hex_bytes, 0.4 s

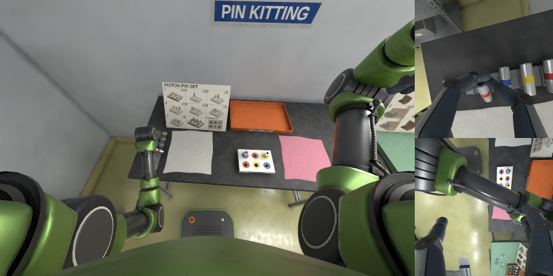R 343 154 131, 0 100 0, 0 0 100, 126, tips 0 -75 146, 12 74 147, -12 74 147. L -327 736 402, -34 94 -5, 32 17 93, 2, tips 0 11 143, 12 3 141, -12 -20 147. Base. Head 0 57. Camera 1655, 0 84 54, 100 0 0

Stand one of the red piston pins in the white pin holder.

8008008008008008000008008008008008008008008008007FE7E6647920B6C7C7FFF800800800800800800800800800800800800800800
